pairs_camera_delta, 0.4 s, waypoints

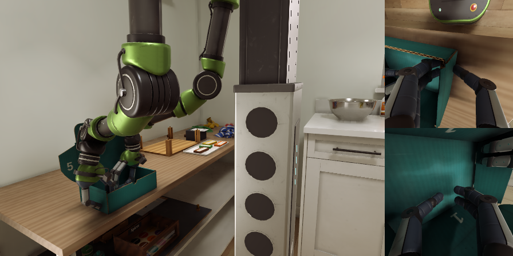R -281 223 919, -31 89 -34, -46 -45 -77, 19, tips 0 -19 146, 12 18 146, -12 18 147. L -295 243 783, 18 89 41, -50 44 -75, 19, tips 0 15 144, 12 -21 146, -12 -21 146. Base. Camera 407, -3 -98 -18

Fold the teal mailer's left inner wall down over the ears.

R: position x=+1 y=+1 z=+1 rotation rx=+0.2 ry=+0.0 rz=-0.1 grip=+5 thumb thumb_x=+0 thumb_y=-5 thumb_z=+1 index index_x=+0 index_y=-1 index_z=+0 middle middle_x=+0 middle_y=+0 middle_z=+0 | L: position x=+0 y=+1 z=-1 rotation rx=+0.2 ry=+0.0 rz=-0.2 grip=-17 thumb thumb_x=+0 thumb_y=-9 thumb_z=-3 index index_x=+0 index_y=+12 index_z=-3 middle middle_x=+0 middle_y=+13 middle_z=-4
